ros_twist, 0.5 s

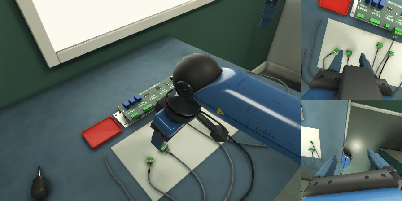R 644 -104 175, 1 0 -100, 52 -86 0, 94. L 490 381 54, 33 10 -94, 30 -95 1, 53. Camera 206 530 459, 69 -29 -67, -46 -88 -9

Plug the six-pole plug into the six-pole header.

right_twist: {linear: {x: 0.000, y: 0.000, z: 0.000}, angular: {x: 0.00, y: 0.00, z: 0.00}}
right_gripper: {position: 0.094}
left_twist: {linear: {x: -0.011, y: 0.009, z: -0.013}, angular: {x: 0.00, y: 0.00, z: 0.02}}
left_gripper: {position: 0.053}
